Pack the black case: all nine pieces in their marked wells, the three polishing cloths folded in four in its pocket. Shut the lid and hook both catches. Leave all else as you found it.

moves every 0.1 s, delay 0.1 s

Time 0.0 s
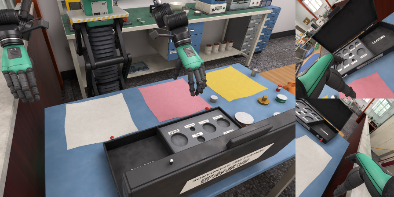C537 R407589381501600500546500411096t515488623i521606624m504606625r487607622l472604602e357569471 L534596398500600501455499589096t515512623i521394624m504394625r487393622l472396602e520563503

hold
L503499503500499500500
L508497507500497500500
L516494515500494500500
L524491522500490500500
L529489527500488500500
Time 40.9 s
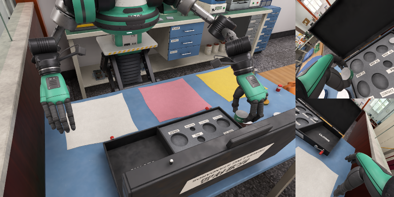C537 R437604365501600501540500409096t515488623i521606624m504606625r487607622l472604602e386595449 L578608369500600500457500590036t515479624i523429625m506429625r490457556l478458551e586569476

L460501470499506500500
L461502470499505500500
L462504470500504500500
L463505471
L465507472
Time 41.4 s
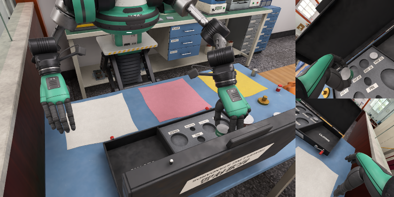C537 R437604365501600501540500409096t515488623i521606624m504606625r487607622l472604602e386595449 L558610353500600500465500594036t515479624i523429625m506429625r490457556l478458551e574569460

L472512476
L479515481
L488517488
L495517493
L499513498
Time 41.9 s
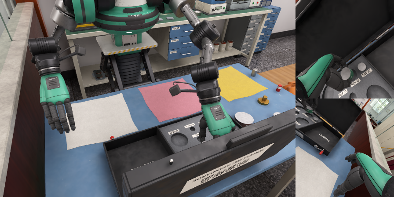C537 R437604365501600501540500409096t515488623i521606624m504606625r487607622l472604602e386595449 L546617343500600500465500594036t515479624i523429625m506429625r490457556l478458551e559568449

L500508500
hold
Lt500485497i500507499
L500499500
hold
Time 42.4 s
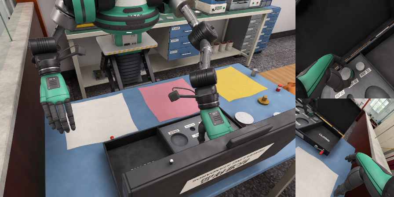C537 R437604365501600501540500409096t515488623i521606624m504606625r487607622l472604602e386595449 L546620343500600500465500594036t515479624i524429625m506429625r490457556l478458551e558569449

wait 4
L500498501
hold
hold
hold
L500500500
L500502500e502498499
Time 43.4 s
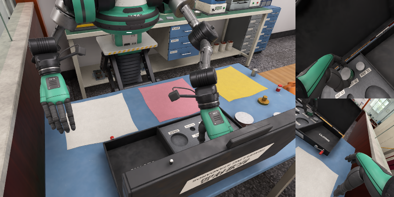C537 R437604365501600501540500409096t515488623i521606624m504606625r487607622l472604602e386595449 L546620343500600500465500594036t515479624i524429625m506429625r490457556l478458551e558569449

L500503500
L500503500
L500503500
L500504501
L500504501
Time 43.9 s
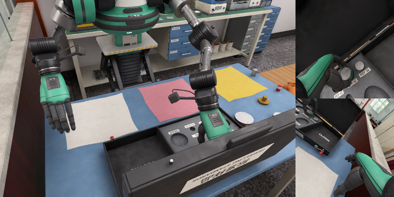C537 R437604365501600501540500409096t515488623i521606624m504606625r487607622l472604602e386595449 L546622343500600500465500594036t515479624i524429625m506429625r490457556l478458551e558569449

L500504500
hold
L500501500
hold
hold
Lt501493499i499504500m500504499
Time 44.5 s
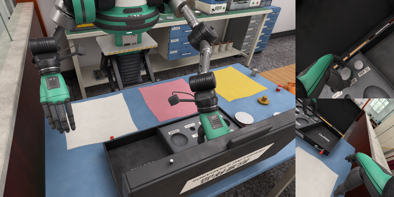C537 R437604365501600501540500409096t515488623i521606624m504606625r487607622l472604602e386595449 L546624343500600500465500594036t515479624i524429625m506429625r490457556l478458551e557570449

L500499501t500501500i500501500m500501500
Li500499500m500499500
L500499500t500501500i500498500m500498500
Lt500501500i500497500m500497500
Lt500502500i500497500m500497500
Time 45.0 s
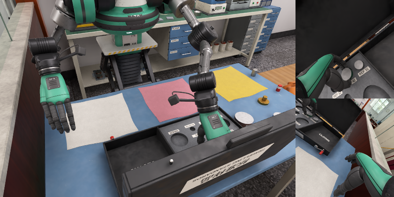C537 R437604365501600501540500409096t515488623i521606624m504606625r487607622l472604602e386595449 L546624343500600500465500594040t515481625i524427626m506427626r490457556l478458551e558570449

L500496500t500504500i500495500m500496500r500502504l501502502
L500492501t500503500r500501504l500501502
L501485502t500501500i500498500r500502507l501502506
L504478504l500500504
L512474509r500500504l500501502
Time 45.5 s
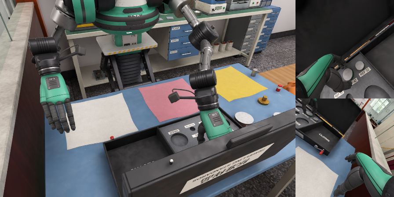C537 R437604365501600501540500409096t515488623i521606624m504606625r487607622l472604602e386595449 L546621343500600500465500594048t514485625i524422626m506422626r490458560l478460554e559569449

L522475516500499500500t500501500i500499500m500498500r500500502l500500502
L532481522500497501500r500500502
L539487524500496501500t500502500i500498500
L542493525501495500500t500502500i500498500m500498500r500500502l500500502e529499524
L542495525501495500500i500498500r500501501e527497524
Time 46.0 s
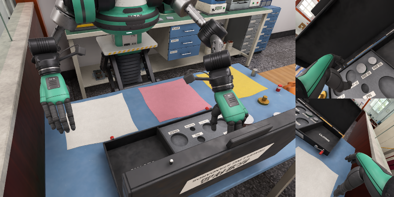C537 R437604365501600501540500409096t515488623i521606624m504606625r487607622l472604602e386595449 L559610351500600499462501592050t514485625i524421626m506421626r490459565l478460558e571569457

L543497524501494500500t501502500i500498500m500498500
L543497524500494500500t501502500i500498500l501501501
L543498524500494500500t500503500i500497500m500498500
L543498524500494500500
L543499524501493500500t500503500i500498500m500497500
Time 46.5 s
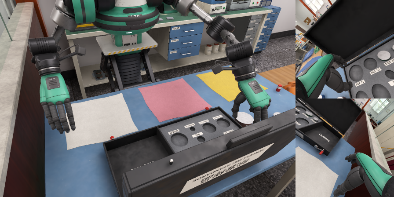C537 R437604365501600501540500409096t515488623i521606624m504606625r487607622l472604602e386595449 L581608364500600499453501588055t515488625i524418626m506418626r490460566l479461560e583568470

L543500523501493500500i500498500
L543501523500494500500t500503500i500498500m500497500e514494522
L543501523500495500500i500497500e514493522
L543502524500495500500t500503500m500498500e512494521
L543503524500495500500t500503500i500497500m500497500e509496520
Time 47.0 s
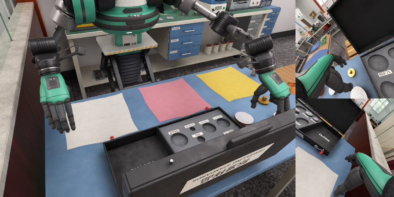C537 R437604365501600501540500409096t515488623i521606624m504606625r487607622l472604602e386595449 L603608376500600500443500582062t515492625i524415626m506415626r490460566l479461560e591566481

L543504524500495500500e508495519
L542505523t500503500i500497500m500497500e507495517
L540509522501498500500e506496515
L537510520t500502500m500498500
L530512516
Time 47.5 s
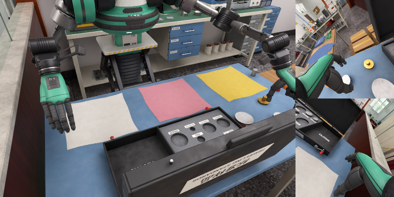C537 R437604365501600501540500409096t515488623i521606624m504606625r487607622l472604602e386595449 L625611388500600500438500578070t515495625i524411626m506411626r490460566l479461560e595564491

L522512511
L512512507
L505509504
L501505501
hold
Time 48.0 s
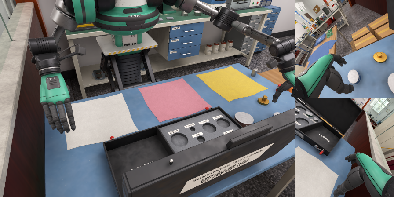C537 R437604365501600501540500409096t515488623i521606624m504606625r487607622l472604602e386595449 L635617393500600500438500578071t515496625i524410626m506410626r490460566l479461560e595565493

hold
L500499500
L500500500i500498500
L500503500t500496500i500501500m500502500l500500499
L500507500t500499500i500501500l500499500
L500512500t500498500i499500500
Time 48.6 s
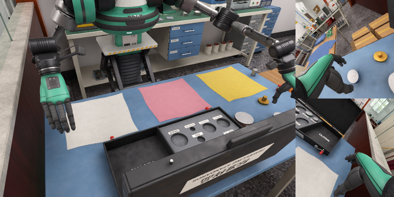C537 R437604365501600501540500409096t515488623i521606624m504606625r487607622l472604602e386595449 L635618393500600500438500578070t515495625i524410626m506411626r490460566l479461559e595565493

L500515500t500493500i499503500m500504499r500499498l500500498
L499516500t500501500i500498500m500500499r500499500l500501500
L500515500499500500500t500496500i500502500m500503500
L500515501t500503500m500499501r500500501l500500501
L500515501
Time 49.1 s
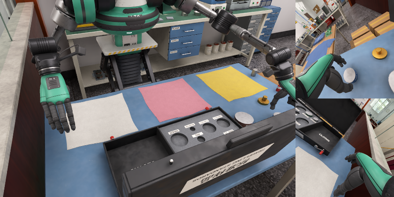C537 R437604365501600501540500409096t515488623i521606624m504606625r487607622l472604602e386595449 L635626393500600500438500578065t515492625i523411626m506414625r490459566l479462559e594567492

L500514500
L500510500
L500505500
hold
hold
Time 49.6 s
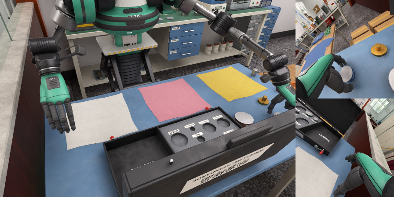C537 R437604365501600501540500409096t515488623i521606624m504606625r487607622l472604602e386595449 L635631393500600500438500578066t515494625i523412626m506413626r490459566l478461560e593569492

Lt500499500i500501500m500503500
Lt500497500i500503500m500505500
hold
Lt500496500i500503500m500505500
Lt500497500i500503500m500505500
Lt500497500i500504500m500506500
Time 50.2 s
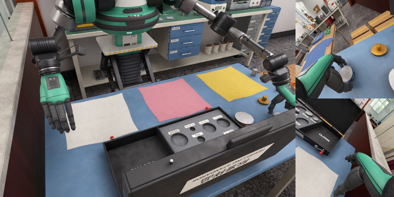C537 R437604365501600501540500409096t515488623i521606624m504606625r487607622l472604602e386595449 L635631393500600500438500578058t515490625i523416626m506419626r490459566l478461560e593569492

Lt500497500i500504500m500506500
Lt500496500i500504500m500501500
Lt500496500i500505500
Lt500501499i500505499m500499499
Li500506499
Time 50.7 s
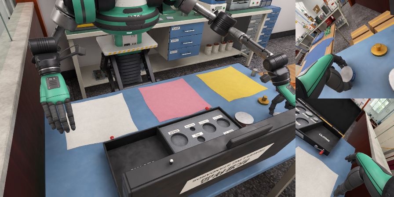C537 R437604365501600501540500409096t515488623i521606624m504606625r487607622l472604602e386595449 L635631393500600500438500578050t515487625i523423626m506422626r490459566l478461560e593569492

Lt500498500i500501500m500502500
Lt500491500i500503500m500505499r500500499l501500499
Lt501485499i500505500m500507499r500500497l501500497
Lt501485498i499508499m500507498
Lt501485498i499509498m500508498r500500497
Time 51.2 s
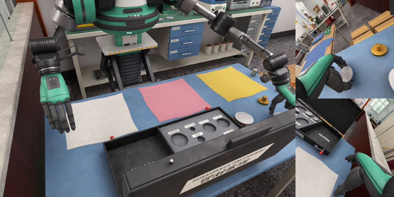C537 R437604365501600501540500409096t515488623i521606624m504606625r487607622l472604602e386595449 L635631393500600500438500578047t515486624i524424626m506424625r490459564l479461558e593569492

Lt501485498i499509498m500509498r500500497l501500497
hold
Lm500508498r500500497
Lr500500497l500500498
hold
hold
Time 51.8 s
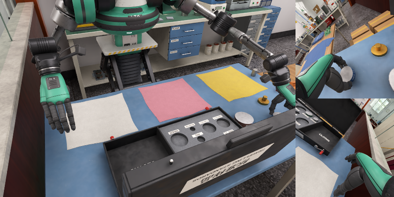C537 R437604365501600501540500409096t515488623i521606624m504606625r487607622l472604602e386595449 L635631393500600500438500578046t515486624i524425625m506425625r491460559l479461554e593569492

L499495500r499499498l500499499
L499490500
L500481500
L498473499r500499499l500499499
L492464495
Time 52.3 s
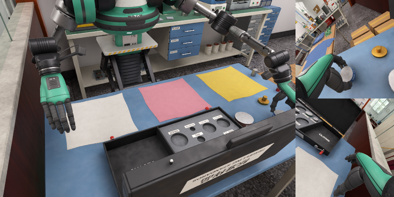C537 R437604365501600501540500409096t515488623i521606624m504606625r487607622l472604602e386595449 L635626393500600500437500578046t515486624i524425625m506425625r490459557l479460552e593568493

L483461491500499500500
L473465485500498500500r500499499l500499499e502491493
L464474480500497500500
L459483477500496500500
L457489477501496500500
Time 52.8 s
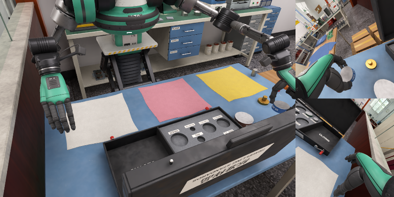C537 R437604365501600501540500409096t515488623i521606624m504606625r487607622l472604602e386595449 L621610385500600499434500575046t515486624i524425625m506425625r490458556l478458551e594565489

L457492476500496500500
L456494476500495500500
L456495476500495500500
L456496475500496500500e484502471
L456498475500496501500e483501470
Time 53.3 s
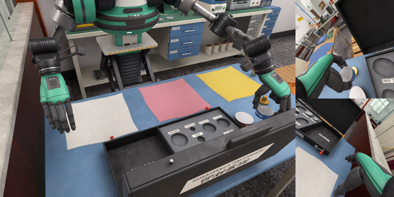C537 R437604365501600501540500409096t515488623i521606624m504606625r487607622l472604602e386595449 L598608373500600500428500570046t515486624i524425625m506425625r490458556l478458551e587568475

L456498475500495501500e480501469
L456500476500496500500
L456500475500496500500
L457502475500497500500
L458505475500497500500
